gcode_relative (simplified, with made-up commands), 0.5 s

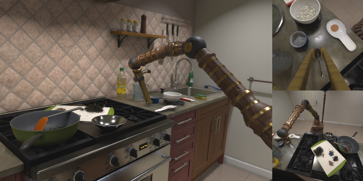R 972 -407 39, -26 -30 -92, -78 63 1, 27. Camera 89 1079 453, 55 -81 -19, -82 -57 4

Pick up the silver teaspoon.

G91 G1 X40.6 Y-7.3 Z-1.3 A0.1 B-0.2 C38.7 S16.1
